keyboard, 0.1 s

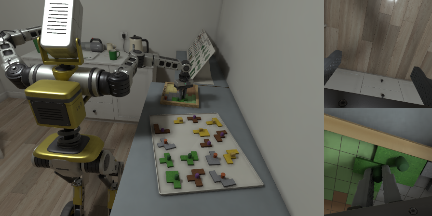R 158 606 1085, 1 100 0, -92 1 -38, 14. L -606 450 1222, 0 100 0, -100 0 9, 110. Base. Camera 644, 2 54 84, 100 -4 0

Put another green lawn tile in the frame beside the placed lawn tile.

R> z10
